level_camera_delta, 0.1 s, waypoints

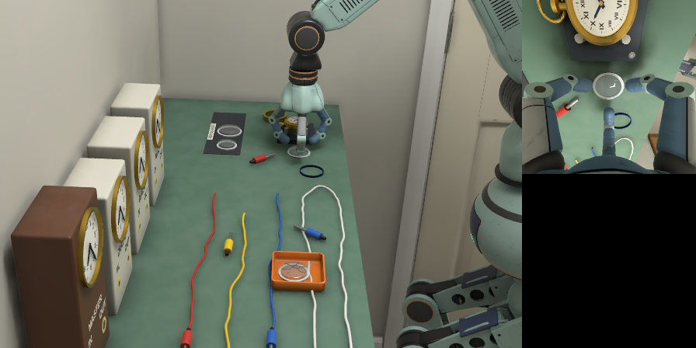R 101 660 1398, 1 100 1, 86 0 -52, 51, tips 0 -34 135, 30 17 135, -28 16 134. Base. Camera 678, 1 46 89, 100 -3 0

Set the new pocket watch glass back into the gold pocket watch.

R500501500500500500499t500500500i501500501m500500500 B501500500
